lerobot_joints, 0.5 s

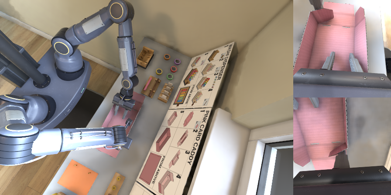R joints -5 48 10 87 -34 55 -56, 522 -111 800, 1 0 -100, 100 2 1, 0. L joints 16 49 28 107 -8 26 -80, 444 21 777, 1 -61 -79, -100 -1 0, 40. Torso joints 430. Base. Camera 604 -171 1684, -7 37 -93, 91 41 9
{"right_j1.pos": -5.5, "right_j2.pos": 47.8, "right_j3.pos": 10.2, "right_j4.pos": 87.4, "right_j5.pos": -34.0, "right_j6.pos": 54.6, "right_j7.pos": -56.1, "right_grip.pos": 0, "left_j1.pos": 16.5, "left_j2.pos": 49.4, "left_j3.pos": 28.1, "left_j4.pos": 107.4, "left_j5.pos": -8.4, "left_j6.pos": 25.7, "left_j7.pos": -79.7, "left_grip.pos": 36, "t1.pos": 430.1, "forward.pos": 0.0, "left.pos": 0.0, "turn_left.pos": 0.0}

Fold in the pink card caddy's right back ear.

{"right_j1.pos": -11.4, "right_j2.pos": 52.3, "right_j3.pos": 10.8, "right_j4.pos": 82.3, "right_j5.pos": -33.3, "right_j6.pos": 57.2, "right_j7.pos": -51.5, "right_grip.pos": 0, "left_j1.pos": 15.8, "left_j2.pos": 50.3, "left_j3.pos": 27.0, "left_j4.pos": 107.4, "left_j5.pos": -8.8, "left_j6.pos": 24.8, "left_j7.pos": -79.4, "left_grip.pos": 36, "t1.pos": 429.2, "forward.pos": 0.1, "left.pos": 0.0, "turn_left.pos": 0.0}
